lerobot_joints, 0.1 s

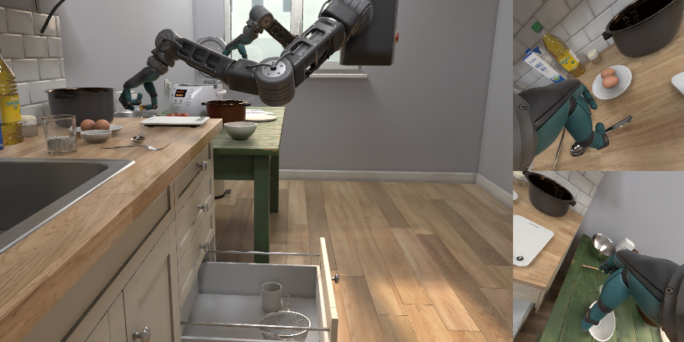R joints 62 39 -57 120 43 -98 62, 519 -118 912, 0 0 -100, 100 0 0, 96, tips 15 -12 123, 21 106 124, 4 106 125, -13 107 122. L joints 32 44 -19 92 27 -80 39, 624 430 799, 0 0 -100, -90 -43 0, 19, tips 16 -23 106, 17 -69 107, 6 -43 74, -10 -40 66. Torso joints 397. Base. Camera -125 1628 967, 29 -92 -25, -95 -30 0
{"right_j1.pos": 62.5, "right_j2.pos": 39.4, "right_j3.pos": -56.6, "right_j4.pos": 119.9, "right_j5.pos": 42.9, "right_j6.pos": -98.0, "right_j7.pos": 62.2, "right_grip.pos": 100, "right_thumb_x.pos": 15.0, "right_thumb_y.pos": -12.0, "right_thumb_z.pos": 123.1, "right_index_x.pos": 21.1, "right_index_y.pos": 105.6, "right_index_z.pos": 124.2, "right_middle_x.pos": 4.0, "right_middle_y.pos": 106.3, "right_middle_z.pos": 125.3, "right_ring_x.pos": -12.5, "right_ring_y.pos": 106.7, "right_ring_z.pos": 121.6, "left_j1.pos": 32.2, "left_j2.pos": 44.5, "left_j3.pos": -19.3, "left_j4.pos": 91.9, "left_j5.pos": 27.2, "left_j6.pos": -80.5, "left_j7.pos": 39.4, "left_grip.pos": 19, "left_thumb_x.pos": 16.4, "left_thumb_y.pos": -22.5, "left_thumb_z.pos": 105.7, "left_index_x.pos": 17.1, "left_index_y.pos": -68.8, "left_index_z.pos": 107.0, "left_middle_x.pos": 5.9, "left_middle_y.pos": -43.3, "left_middle_z.pos": 73.8, "left_ring_x.pos": -10.0, "left_ring_y.pos": -40.3, "left_ring_z.pos": 66.0, "t1.pos": 397.0, "forward.pos": 0.0, "left.pos": 0.0, "turn_left.pos": 0.0}

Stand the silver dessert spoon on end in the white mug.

{"right_j1.pos": 62.5, "right_j2.pos": 39.4, "right_j3.pos": -56.6, "right_j4.pos": 119.9, "right_j5.pos": 42.9, "right_j6.pos": -98.0, "right_j7.pos": 62.2, "right_grip.pos": 100, "right_thumb_x.pos": 14.9, "right_thumb_y.pos": -12.0, "right_thumb_z.pos": 123.1, "right_index_x.pos": 21.1, "right_index_y.pos": 105.6, "right_index_z.pos": 124.3, "right_middle_x.pos": 3.9, "right_middle_y.pos": 106.3, "right_middle_z.pos": 125.3, "right_ring_x.pos": -12.6, "right_ring_y.pos": 106.7, "right_ring_z.pos": 121.6, "left_j1.pos": 32.1, "left_j2.pos": 44.4, "left_j3.pos": -19.3, "left_j4.pos": 92.0, "left_j5.pos": 27.0, "left_j6.pos": -80.3, "left_j7.pos": 39.5, "left_grip.pos": 21, "left_thumb_x.pos": 16.4, "left_thumb_y.pos": -22.5, "left_thumb_z.pos": 106.7, "left_index_x.pos": 16.8, "left_index_y.pos": -71.4, "left_index_z.pos": 107.5, "left_middle_x.pos": 5.9, "left_middle_y.pos": -43.3, "left_middle_z.pos": 74.8, "left_ring_x.pos": -9.4, "left_ring_y.pos": -40.2, "left_ring_z.pos": 66.2, "t1.pos": 397.0, "forward.pos": 0.0, "left.pos": 0.1, "turn_left.pos": 0.0}
